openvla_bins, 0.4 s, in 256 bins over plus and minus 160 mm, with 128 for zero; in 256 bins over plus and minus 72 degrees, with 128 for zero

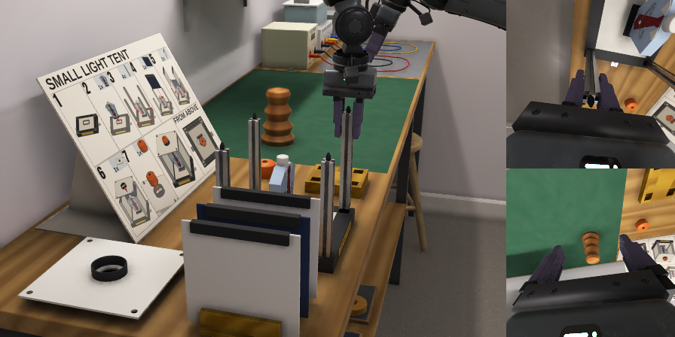R 296 -292 1671, -35 83 43, -30 34 -89, 94. L 185 -74 1304, 1 93 37, -95 -10 29, 25. Base. Camera 606, -1 -93 -36

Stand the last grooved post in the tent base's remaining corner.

128 128 128 128 128 128 255 128 130 127 128 128 128 0 128 128 128
